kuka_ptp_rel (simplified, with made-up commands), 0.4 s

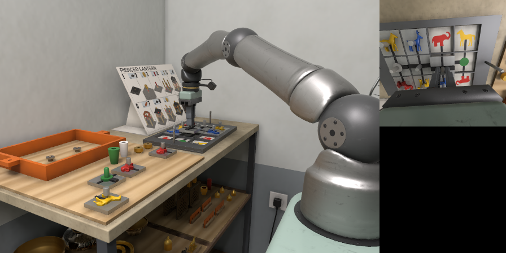R joints 38 64 -5 40 5 76 -45, 592 -456 66, 0 0 -100, -7 100 0, 12. Torso joints 477. Base. Camera 52 559 328, 46 -86 -24, -88 -47 1

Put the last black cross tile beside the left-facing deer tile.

PTP_REL {A1 0.04, A2 0.20, A3 0.01, A4 0.05, A5 0.00, A6 -0.24, A7 -0.04}
GRIP(0.0)
